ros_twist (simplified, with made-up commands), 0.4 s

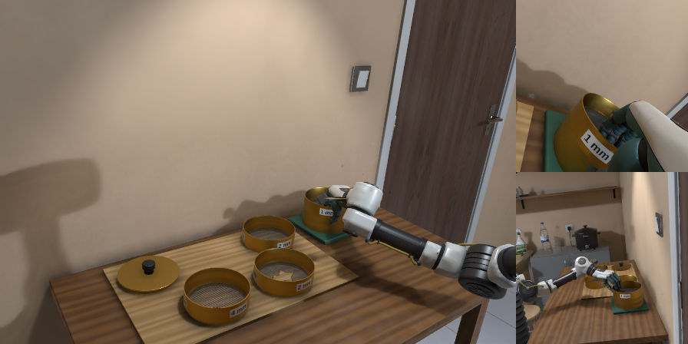R 525 -634 86, 23 -36 -90, 43 -80 43, 31, tips 15 22 124, 20 69 125, 4 66 124, -13 70 122, -28 77 109. Base. Camera 356 546 654, 30 -88 -36, -94 -34 6

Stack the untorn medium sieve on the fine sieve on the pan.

twist: {linear: {x: 0.001, y: 0.000, z: 0.051}, angular: {x: 0.00, y: 0.00, z: 0.00}}
gripper: {position: 0.033}
thumb: {thumb_x: 0.000, thumb_y: 0.002, thumb_z: 0.000}
index: {index_x: 0.000, index_y: 0.000, index_z: 0.002}
middle: {middle_x: 0.000, middle_y: 0.000, middle_z: 0.000}
ring: {ring_x: 0.000, ring_y: 0.000, ring_z: 0.000}
little: {little_x: 0.000, little_y: -0.008, little_z: 0.000}
cmd_vel: {linear: {x: 0.000, y: 0.000}, angular: {z: 0.000}}
